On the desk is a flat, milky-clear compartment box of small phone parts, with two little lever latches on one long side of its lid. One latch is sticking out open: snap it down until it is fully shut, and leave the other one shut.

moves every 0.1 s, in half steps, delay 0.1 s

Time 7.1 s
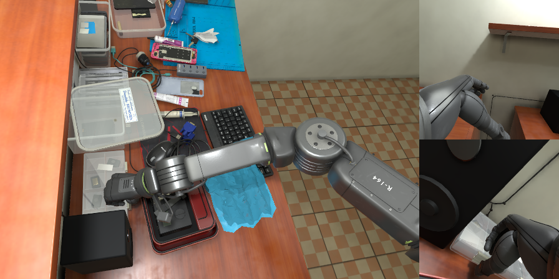C559 R473674302481598499402481495014t508502604i517527586m506529586r491530585l483532579e574615319 L534617199449566555581516556080t513510603i518411604m503411605r489410602l476412586e581568119

Rt502503499i499504505
Rt502504500i500505506m499510509
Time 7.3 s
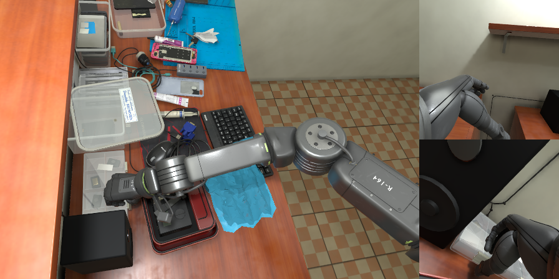C559 R473674302481598499402481495015t508502604i516527586m505531586r491530585l483532579e574615319 L534617199449566555581516556080t513510603i518411604m503410605r489410602l476412586e581568119

hold
hold
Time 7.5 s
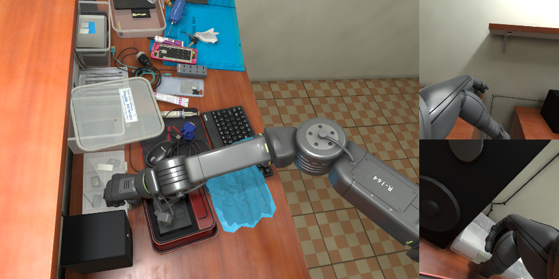C559 R473674302480598499402480495015t508503604i515528586m504532586r491530585l483532579e574615319 L534617199449566555581516556080t513510603i518411604m503411605r489410602l476412586e581568119

hold
hold
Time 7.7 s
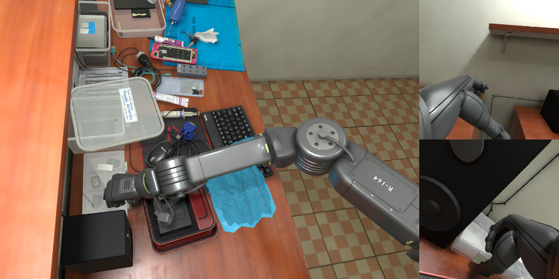C559 R473674302480598499402480495015t508503604i514528586m504532587r491530585l483532579e574615319 L534617199449566555581516556080t513510603i518411604m503410605r489410602l476412586e581568119

hold
R498524502500498498500
hold
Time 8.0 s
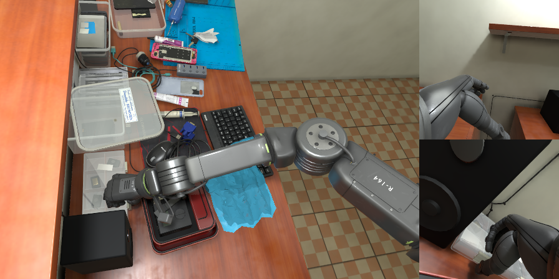C559 R473674302480598499402480495015t508503604i514528586m504532587r491530585l483532579e574615319 L534617199449566555581516556080t513510603i518411604m503411605r489410602l476412586e581568119

hold
hold
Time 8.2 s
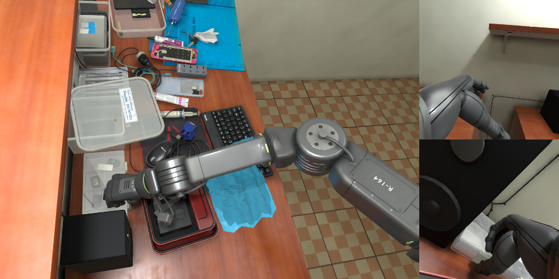C559 R473674302481598499402481494015t509503604i514528586m504532587r491530585l483532579e574615319 L535617199449566555581516556080t513510603i518411604m503411605r489410602l476412586e581568119

Rt500498500i502502505m501499502
Rt498487498i502503505m501497501
Rt498487498i502504506m501496501
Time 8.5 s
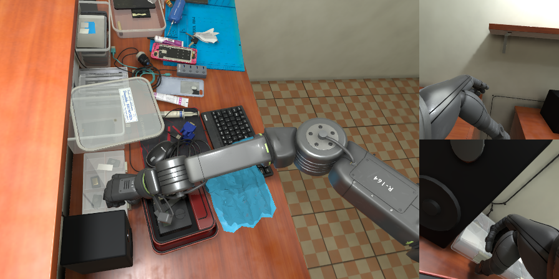C559 R473674302481598499402481494015t508503604i514528586m504532587r491530585l483532579e573615319 L534617199449566555581516556080t513510603i518411604m503410605r489410602l476412586e581568119

R502522502t498486497i502508508m501497502
Rt499497499i503510509m500499503
